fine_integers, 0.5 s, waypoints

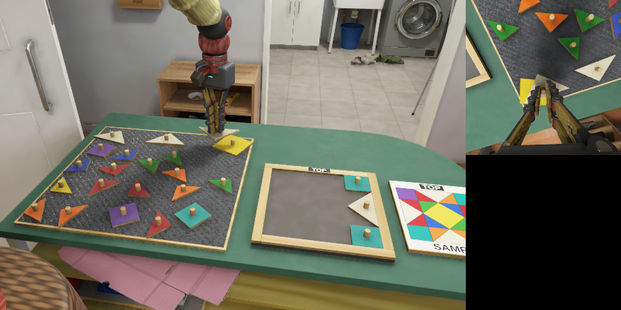R 761 -160 936, 0 0 -100, 26 97 0, 10. Camera -114 -404 1430, 82 19 -55, 22 -98 -1
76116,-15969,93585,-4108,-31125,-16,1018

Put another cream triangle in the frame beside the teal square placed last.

69592,-35529,93268,-4381,-31139,-55,845
